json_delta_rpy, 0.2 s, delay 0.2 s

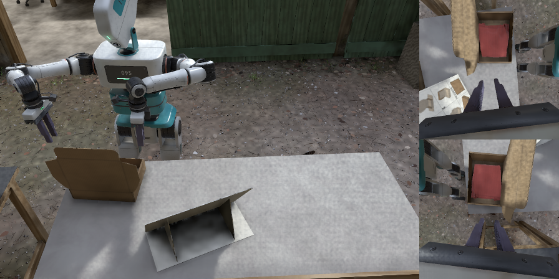R 485 -256 1121, 0 5 -100, 100 -7 0, 30. L 485 133 1121, 1 -8 -100, -99 -15 0, 30. Base. Camera 1496 523 2045, -74 -8 -66, -8 100 -2

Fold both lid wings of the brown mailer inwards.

{"right": {"position": {"x": 24.4, "y": -1.9, "z": -6.0}, "rotation": {"roll": -0.9, "pitch": 0.2, "yaw": 1.4}}, "left": {"position": {"x": 24.4, "y": -5.9, "z": -5.7}, "rotation": {"roll": 1.7, "pitch": -0.1, "yaw": -2.8}}}
